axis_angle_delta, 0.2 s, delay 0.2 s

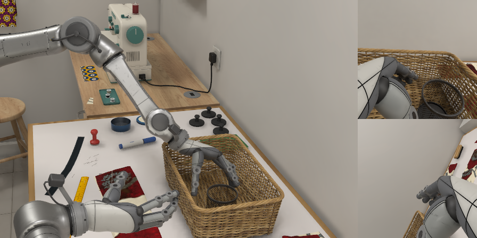R 525 -404 264, 70 71 5, 71 -69 -16, 104, tips 9 -10 133, 25 112 135, 7 113 135, -11 113 131. L 758 -211 94, 8 -66 -75, -99 -12 0, 104, tips 9 10 133, 25 -112 135, 7 -113 135, -11 -113 131. Camera 342 -1185 820, 27 85 -45, 96 -28 4

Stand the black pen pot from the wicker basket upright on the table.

right position: 0.0 0.0 0.0; rotation: -0.53 -0.83 0.18 0.1
left position: -0.3 -4.2 0.1; rotation: 0.06 0.03 -1.00 5.1; thumb: 0.0 0.0 0.0; middle: 0.0 0.0 0.0
